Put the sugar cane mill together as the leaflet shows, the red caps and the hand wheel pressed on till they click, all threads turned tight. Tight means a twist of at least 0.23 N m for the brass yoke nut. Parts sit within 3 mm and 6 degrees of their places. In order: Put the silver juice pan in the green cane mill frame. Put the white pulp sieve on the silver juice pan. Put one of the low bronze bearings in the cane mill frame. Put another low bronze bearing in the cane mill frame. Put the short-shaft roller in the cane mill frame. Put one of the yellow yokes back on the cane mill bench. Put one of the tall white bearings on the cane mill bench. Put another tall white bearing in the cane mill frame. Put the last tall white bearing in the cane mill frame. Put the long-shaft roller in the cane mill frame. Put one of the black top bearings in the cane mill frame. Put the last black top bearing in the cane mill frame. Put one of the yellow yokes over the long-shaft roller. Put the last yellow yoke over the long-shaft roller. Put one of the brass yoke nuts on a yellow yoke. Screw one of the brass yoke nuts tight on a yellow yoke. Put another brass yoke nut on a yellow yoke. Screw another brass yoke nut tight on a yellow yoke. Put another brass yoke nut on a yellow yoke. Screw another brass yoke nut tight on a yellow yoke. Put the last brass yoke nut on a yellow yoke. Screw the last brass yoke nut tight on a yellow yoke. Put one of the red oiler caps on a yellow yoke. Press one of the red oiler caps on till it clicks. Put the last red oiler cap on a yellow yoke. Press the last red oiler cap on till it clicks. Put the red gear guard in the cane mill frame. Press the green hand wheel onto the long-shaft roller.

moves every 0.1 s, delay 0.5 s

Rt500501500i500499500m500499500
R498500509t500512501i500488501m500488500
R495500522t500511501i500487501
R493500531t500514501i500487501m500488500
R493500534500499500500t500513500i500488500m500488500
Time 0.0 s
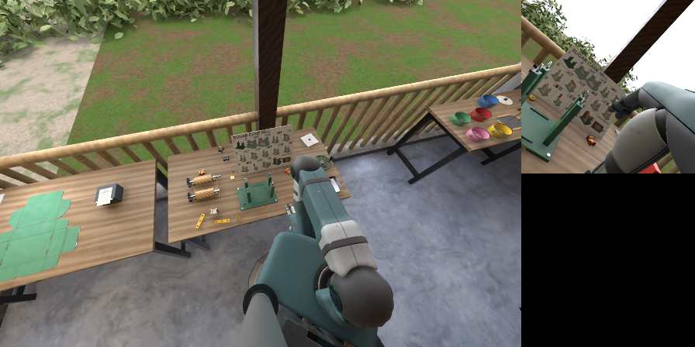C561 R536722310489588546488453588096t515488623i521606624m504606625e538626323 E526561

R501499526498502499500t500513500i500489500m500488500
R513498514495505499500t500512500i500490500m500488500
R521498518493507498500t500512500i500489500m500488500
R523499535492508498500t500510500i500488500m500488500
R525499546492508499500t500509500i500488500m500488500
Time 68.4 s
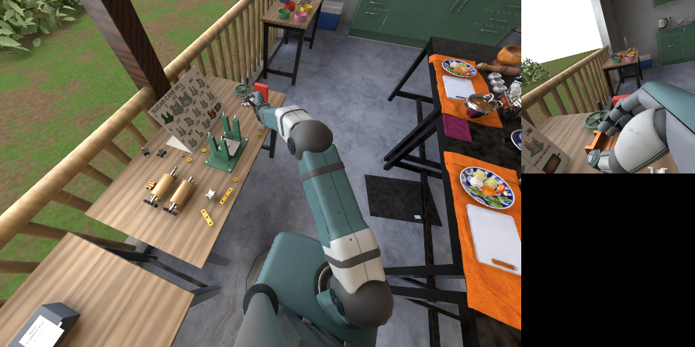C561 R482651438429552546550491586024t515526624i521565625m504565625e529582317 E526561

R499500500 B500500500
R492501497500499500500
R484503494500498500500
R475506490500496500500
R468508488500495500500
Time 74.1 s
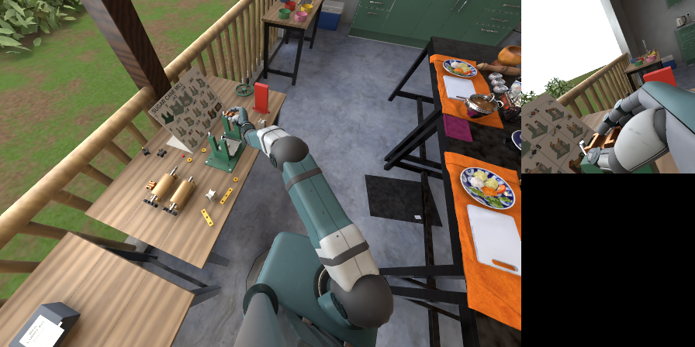C561 R460664429418533546544486589020t516528624i521561625m504565625e519597317 E526561

R500507500
R500508500
R501509500
hold
R501501500
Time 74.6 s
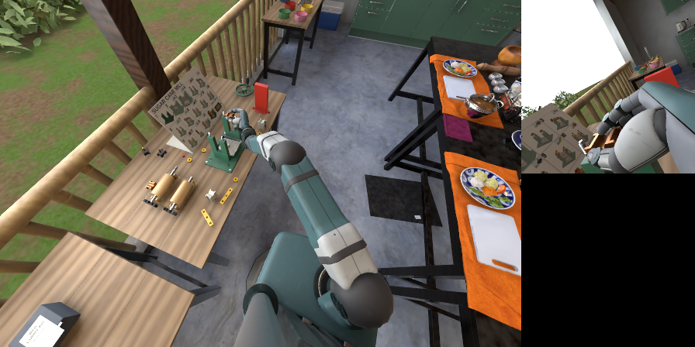C561 R460665429416524549546482587020t515528624i521561625m504565625e519602318 E526561

hold
hold
hold
hold
hold
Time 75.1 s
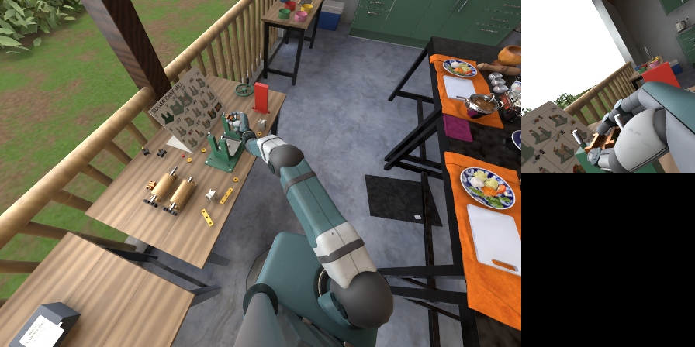C561 R460669428416522549546482587020t515528624i521561625m504565625e518606318 E526561

R501499501
hold
hold
R502508500
R502518500i500494498
R501525500
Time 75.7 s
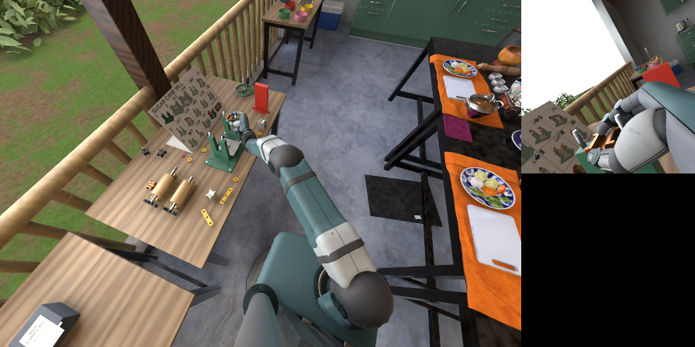C561 R460669428416522549546482587020t515528624i521561625m504565625e518606318 E526561

R501526500
R502526500
R502526500
R501525500
R501522500
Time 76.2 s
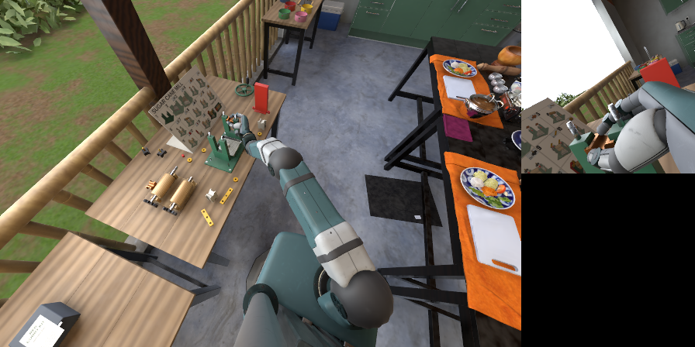C561 R460674429416522549546482587021t515527624i521561625m504565625e518610318 E526561

R502516500
R502510500
R502505500
hold
hold
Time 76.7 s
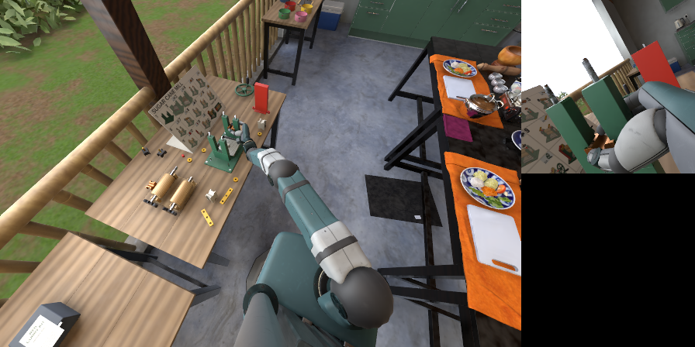C561 R460688428416522549546482587021t515528624i521561625m504565625e519625318 E526561

R501500500t499513497i500495499m500492497
Rt500504499i500498500m500497499
Rt500499500i500501500m500501500
Rt500497500i500504500m500503500
Rt500495500i500506500m500505500
Rt500490499i500512500m500511499
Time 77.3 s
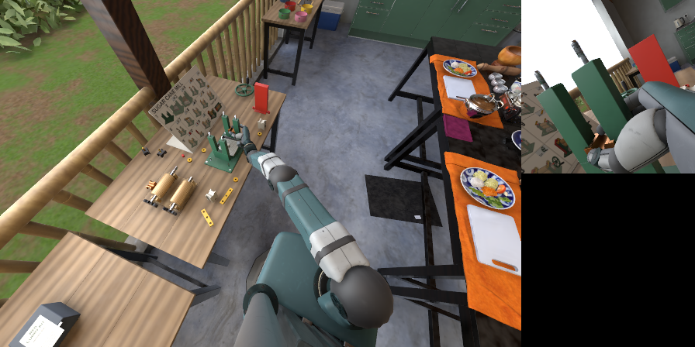C561 R461692428416522549546482587021t515528624i521561625m504565625e519631317 E526561

Rt500492500i500511501m500508500
Rt500496500
hold
hold
R502499500500500501500
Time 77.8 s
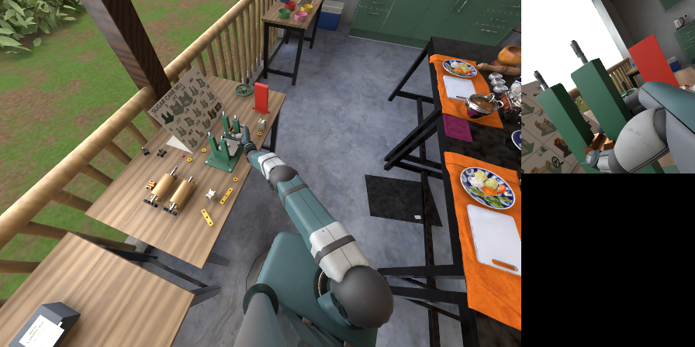C561 R461692428416522549546482587027t515524625i522564625m504568626e519631317 E526561

R509497496500501501500
R516495491500502500500
R522489487
R523486485500502500500
R519486487500502500500
R514489491
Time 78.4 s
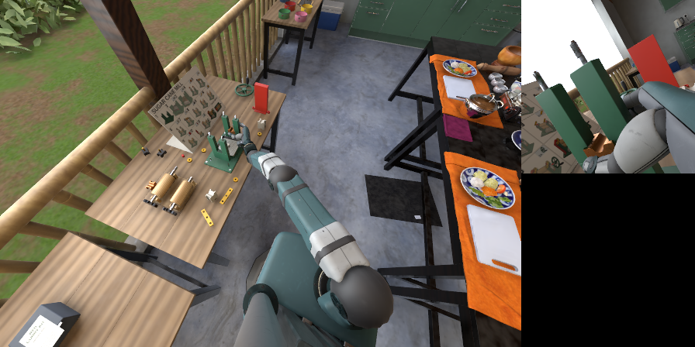C561 R461692428416521549546482587043t515518624i522575626m504576626e519631317 E526561

R507494495
R502498498500500500500
hold
hold
hold
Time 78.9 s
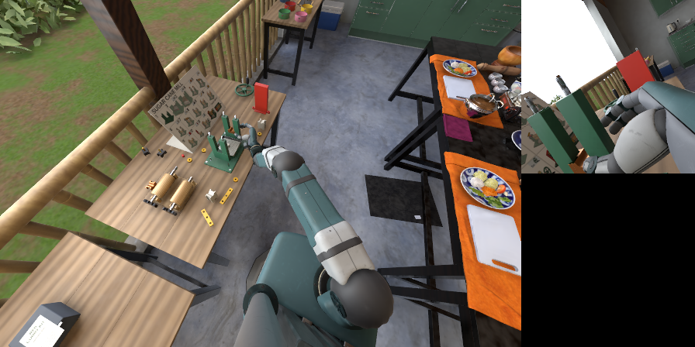C561 R471687422418521552549482585043t515518624i522575626m504576626e521615320 E526561

hold
R499500500
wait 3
Rt500499500i499502500m500499499
Rt500493501i498510501m500489495
Rt500483501i497520501m501475479
